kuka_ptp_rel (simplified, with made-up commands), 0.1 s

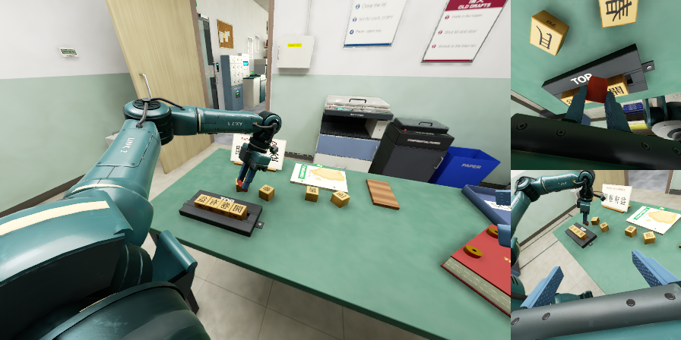R joints 56 35 -17 119 -79 86 -3, 399 -82 293, 14 87 -46, 97 -21 -11, 110. L joints 111 55 -117 86 -74 108 6, 421 385 104, -41 16 -90, -36 -93 0, 29. Torso joints 353. Base. Camera 98 58 442, 65 55 -53, 65 -76 0

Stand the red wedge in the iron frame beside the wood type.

R: PTP_REL {A1 0.05, A2 0.00, A3 0.01, A4 -0.03, A5 0.03, A6 0.02, A7 0.02}
L: PTP_REL {A1 0.40, A2 -2.12, A3 -1.27, A4 2.14, A5 -0.68, A6 1.51, A7 -2.48}
L: GRIP(0.0)
